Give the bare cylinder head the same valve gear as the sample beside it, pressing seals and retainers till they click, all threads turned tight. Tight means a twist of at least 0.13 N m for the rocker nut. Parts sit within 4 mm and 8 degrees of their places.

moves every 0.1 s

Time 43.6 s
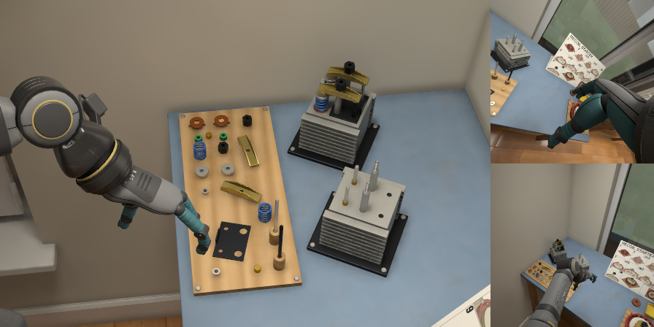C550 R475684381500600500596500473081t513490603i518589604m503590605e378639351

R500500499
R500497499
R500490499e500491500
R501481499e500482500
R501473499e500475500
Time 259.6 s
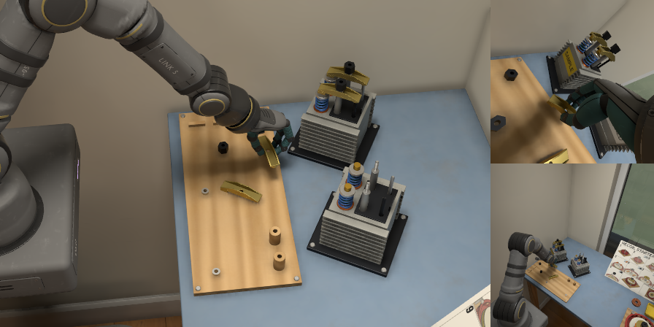C550 R511749470500600500595500532014t513526604i520552606m505553605e441641440

R534468463500496500500
R535465462500495500500
R535463463500494500500
R534462463500492500500
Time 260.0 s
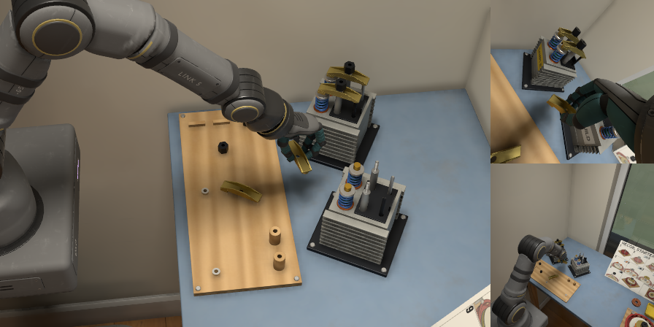C550 R523737457500600500593500538014t513526604i520552606m505553605e443639425

R533461464501490500500
R533460465501488500500
R533461465501486500500
R531468468500483500500
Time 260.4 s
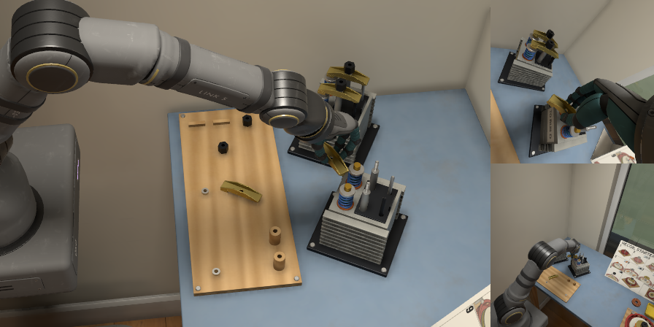C550 R535723444500600500586500551014t513526604i520552606m505553605e445641413

R528478471500480500500
R523489476500478500500
R518496480501478500500
R513499486501479500500
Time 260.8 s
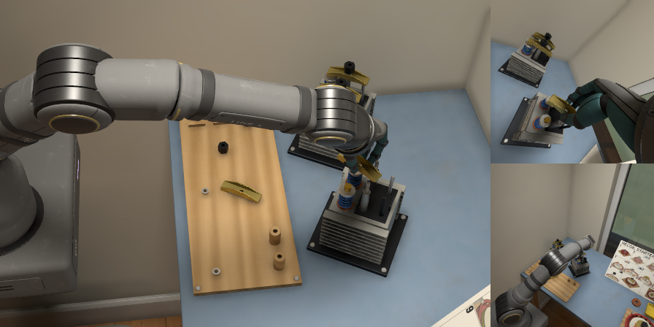C550 R544717435500600500570500571014t513526604i520552606m505553605e452650404

R509500490500480500500
R506500493500482500500
R504500495500484500500
R503500497500486500500
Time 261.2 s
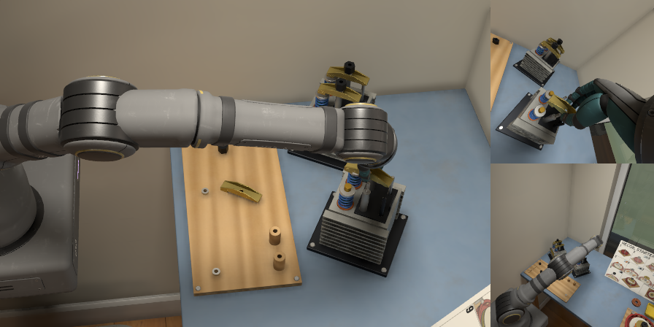C550 R546717432500600500552500585014t513526604i520552606m505553605e458659402

R502500499500488500500
R501502500500491500500
R500503500500495500500
R499502500500497500500
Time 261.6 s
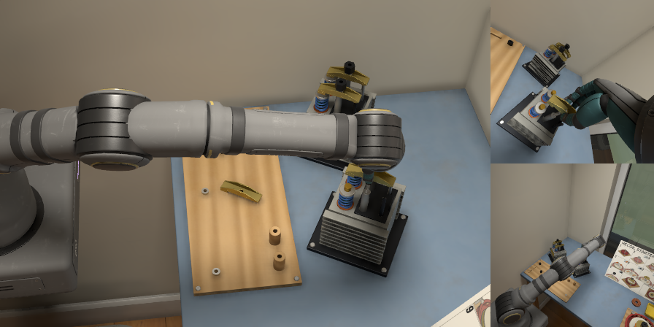C550 R547718431500600500541500591014t513526604i520552606m505553605e461664403

hold
hold
R500500500
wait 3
R500505499501500501500
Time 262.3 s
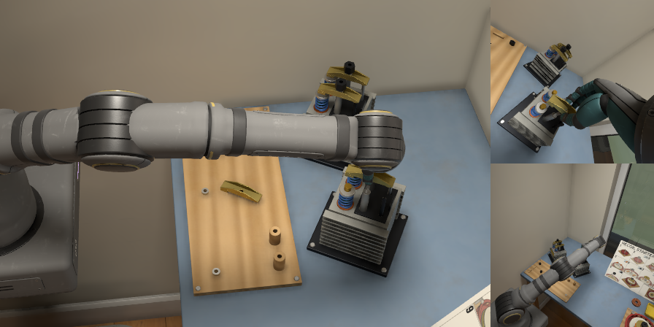C550 R547718431500600500540500592014t513526604i520552606m505553605e461664403

R500510499503501501500
R500511499
R500509499
R499507500
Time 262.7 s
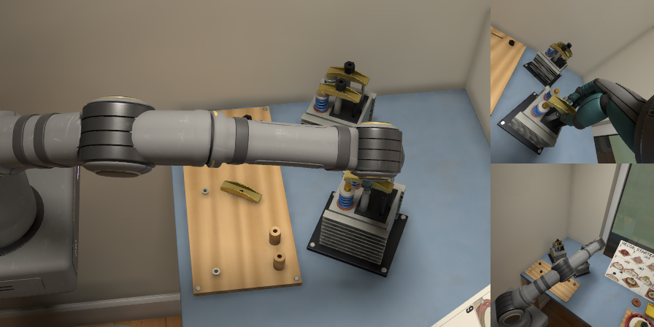C550 R547722431499600503541498591014t513526604i520552606m505553605e462666402

R499509500
R500509499500501500500
R500510499
R500508499
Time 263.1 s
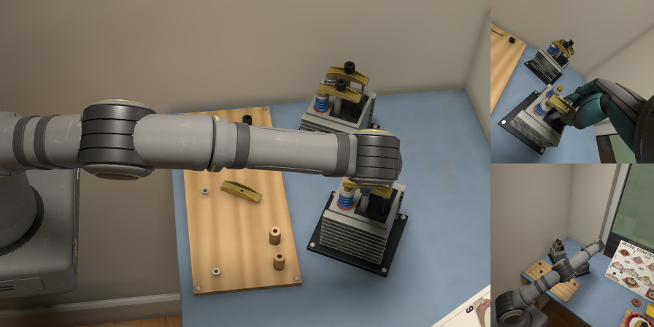C550 R547725431499600503541498591014t513526604i520552606m505553605e462667402

R499506500t500510497i499493497
R500504500
R500503500500499500500
hold
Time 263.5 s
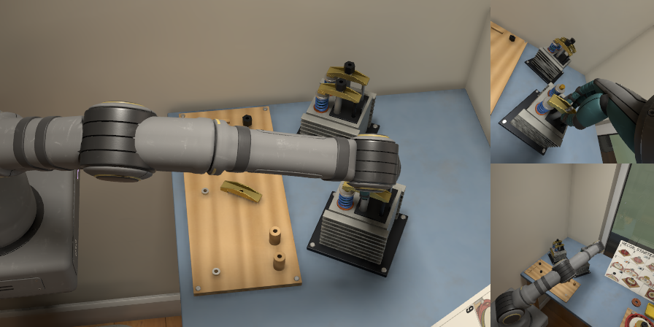C550 R547727431499600503542498591014t512526604i520552605m505553605e462667401

R500501500
hold
hold
hold
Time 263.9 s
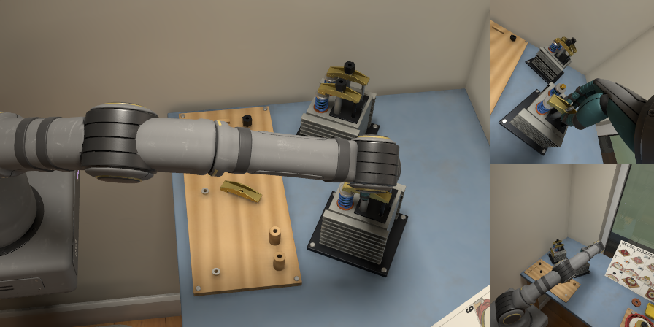C550 R547728431499600503541498591014t512526604i520552605m505553605e462668402

R500497499
R500495499
R500494499
R500495500
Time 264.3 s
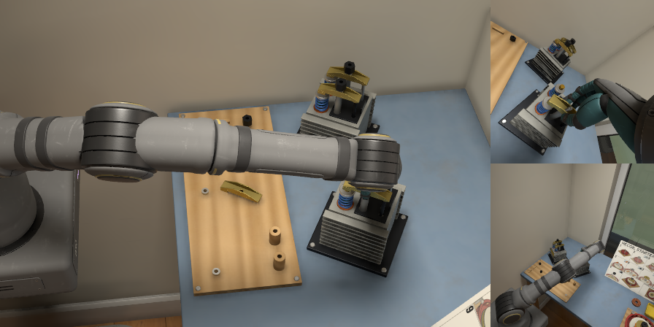C550 R547727431499600503541498591014t512526604i520552605m505553605e462667402

R499497500500501500500
R499499499500502500500
R499501499
R500503499
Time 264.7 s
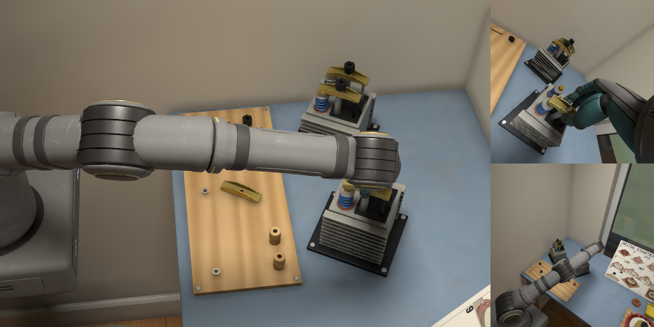C550 R546726431499600503542498591014t512526604i520552605m505553605e462666401

R500504499
R501504500500499500500
hold
R500501500
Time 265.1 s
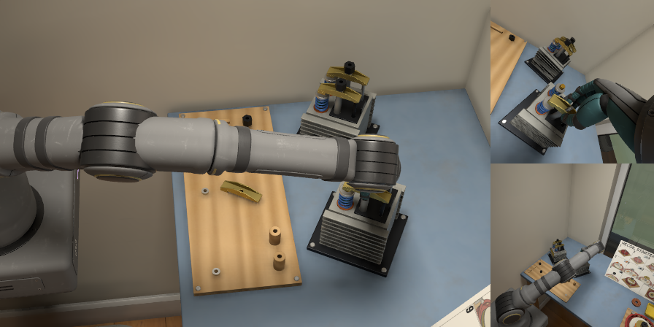C550 R547727431499600503542498591014t512526604i520552605m505553605e462667402

hold
hold
Rt502511497i499494498
hold
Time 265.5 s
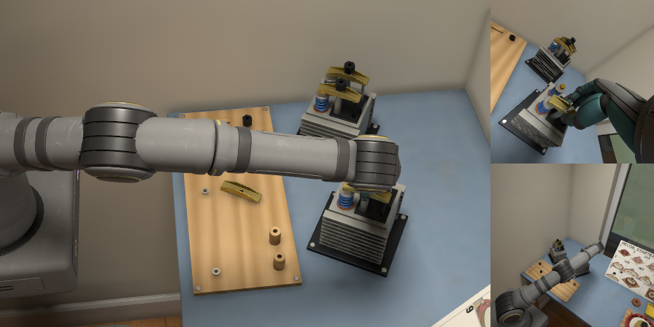C550 R547728431499600503542498591014t512526604i520552605m505553605e462667401

hold
Rt501505499i500497499m500497499
Rt499500500i500499500m500499500
Rt500499500i500501500m500501500
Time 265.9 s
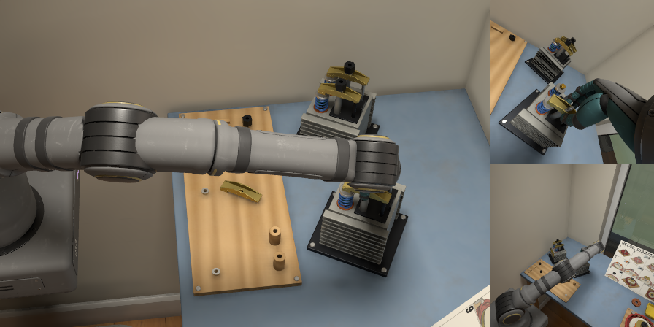C550 R547728431499600503542498591015t512525604i520552605m505553605e462667401

Rt500499500i500502500m500502500
R500500499t500498500i500503500m500503500
hold
hold
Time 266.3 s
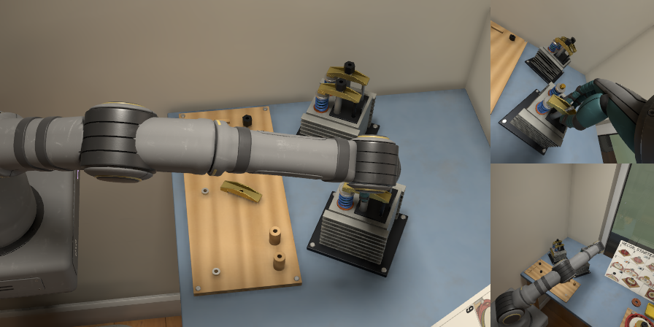C550 R547728431499600503542498591019t512523604i520555605m505555605e462667401

Ri500501500m500501500
Ri500501500
Rt501499500
Ri500501500
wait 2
R500493500t500497500i500504500m500504500
R498487501
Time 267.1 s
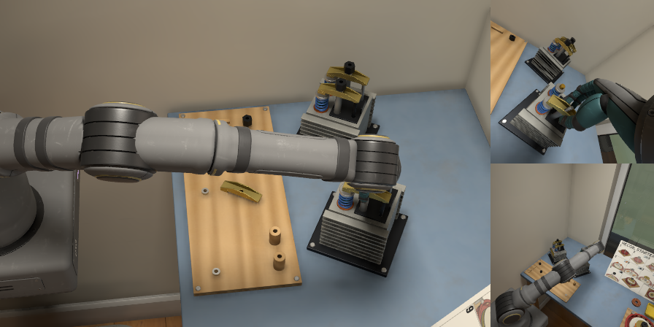C550 R547727431499600503542498591025t513521605i520558605m505558605e462667401

R491484505t500497500
R481488510
R469499515
R461510519499501500500
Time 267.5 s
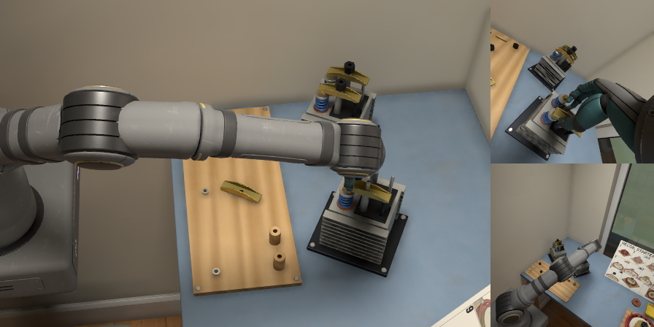C550 R539724435499600502542498591029t512519605i520560605m505560605e458659400

R456522522
R454529523
R454533524
R454534524499500500500
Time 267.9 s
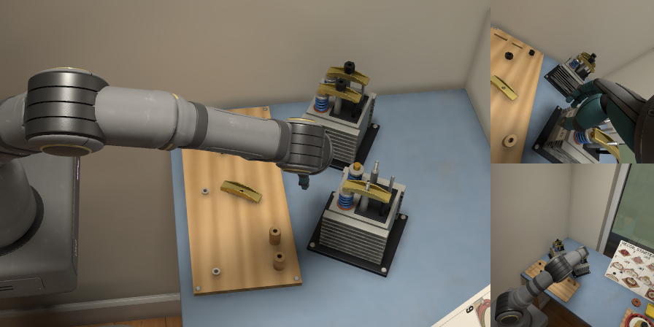C550 R525733442500600502543499590029t512519605i520560605m505560605e450650398

R455533524
R456532522499501500500
R460529520
R464526518
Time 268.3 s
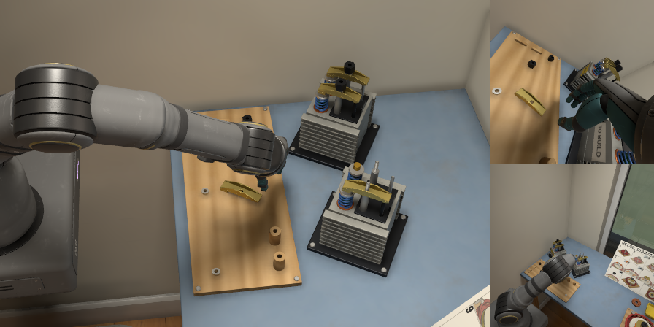C550 R510744451500600500544500590029t513519605i520560605m505560605e447648397

R470522515500500500500
R475518512
R482513509
R487509507
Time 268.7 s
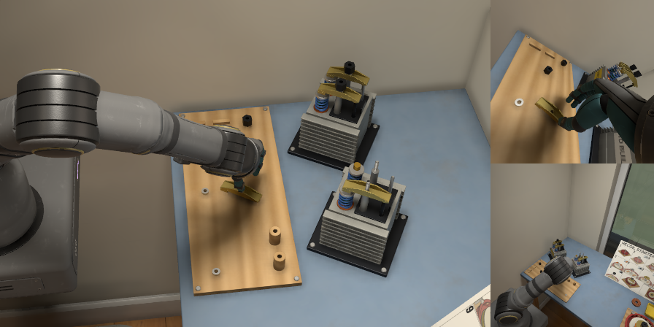C550 R500752456500600500544500590029t513519605i520560605m505560605e448649396

R492506504
R496503502
hold
hold
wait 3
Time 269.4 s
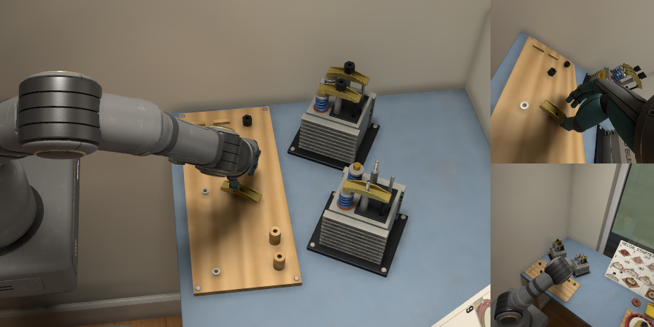C550 R498753457500600500544500590029t513519605i520560605m505560605e448650396

R500506500
R500512500
R499517501
R500517500
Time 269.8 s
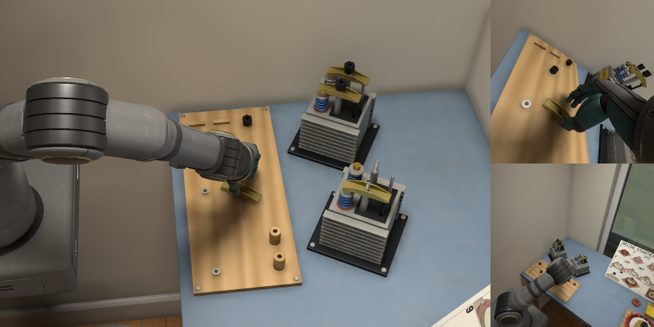C550 R498756457500600500544500590029t513519605i520560605m505560605e450652395

R499514500
R500511500
hold
hold
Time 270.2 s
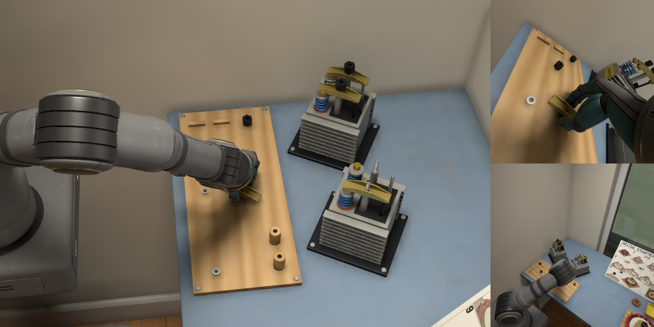C550 R498761457500600500544500590029t513519605i520560605m505560605e453656395

hold
hold
Rt500506500i500496500m500495500
hold
Rt500506500i500496500m500495500
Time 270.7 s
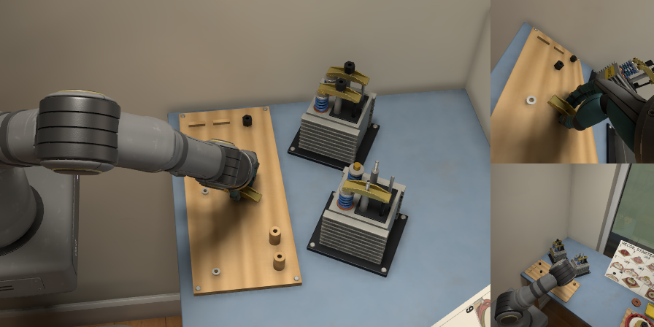C550 R498761457500600500544500590021t513523605i520557605m505556605e453656395

Rt500505500i500496500m500495500
Rt500504500i500496500m500495500
Rt500504500i500496500m500495500
Rt500499500i500495500m500500499
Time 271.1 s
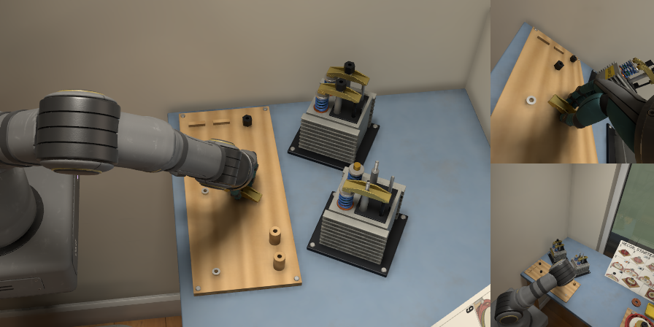C550 R498761457500600500544500590016t513525605i520554605m505553606e453656395

Rt500503499i500499500m500498499
Rt501508497i499498499m500496498
Rt501514496i499497498m500494498
Rt501514496i499495498m500494498
